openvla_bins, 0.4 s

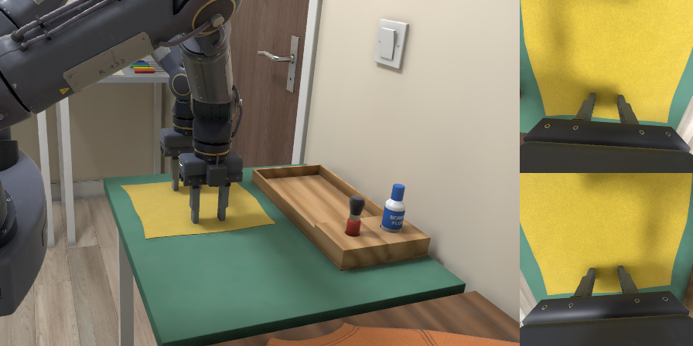R -99 80 1004, -8 93 36, 92 -7 38, 42. L -158 24 1138, -8 93 35, -92 7 -38, 40. Base. Camera 455, 8 -93 -36

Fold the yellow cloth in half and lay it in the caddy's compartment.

128 128 129 128 128 128 92 128 128 128 128 128 128 93 128 128 128
